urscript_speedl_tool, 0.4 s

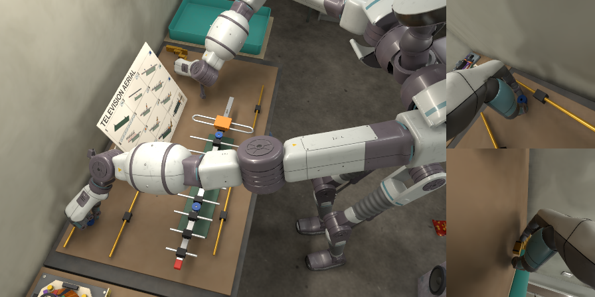R -97 1091 1270, 21 53 82, -97 -1 25, 29, tips 22 24 153, 22 92 154, 9 54 93. L -383 1090 502, -1 100 0, 68 0 73, 10, tips 22 -36 153, 23 -78 155, 9 -56 78. Base. Camera 1119, 4 80 59, 100 -5 0

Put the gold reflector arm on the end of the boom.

speedl(in_tool([0.007, 0.001, 0.007, 0.00, 0.00, 0.00]), a=5) # right
rq_move(212) # right
set_thumb([0.000, 0.014, 0.000]) # right
set_index([0.003, -0.012, 0.000]) # right
set_middle([0.000, 0.000, 0.000]) # right
speedl(in_tool([0.000, 0.000, 0.000, 0.00, 0.00, 0.00]), a=5) # left
rq_move(255) # left
set_thumb([0.000, 0.000, 0.000]) # left
set_index([0.000, 0.000, 0.000]) # left
set_middle([0.000, 0.000, 0.000]) # left
set_base([0.000, 0.000, 0.000])
